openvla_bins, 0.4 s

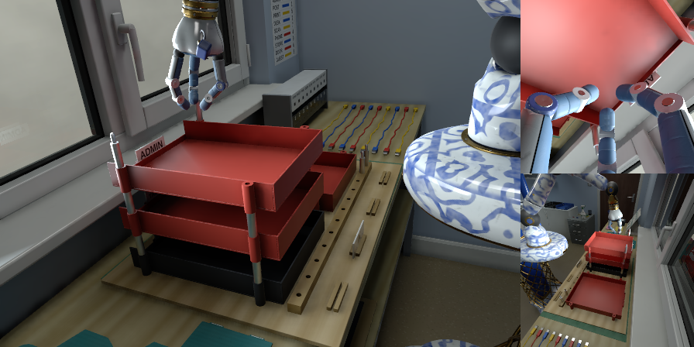R -122 -136 766, -13 87 48, -95 -26 20, 22, tips 0 -19 146, 17 10 147, -17 9 146. Base. Camera 519, -8 -90 -42

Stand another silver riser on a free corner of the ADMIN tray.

191 127 174 125 135 126 40 128 128 128 128 128 128 128 128 128 128 128 128
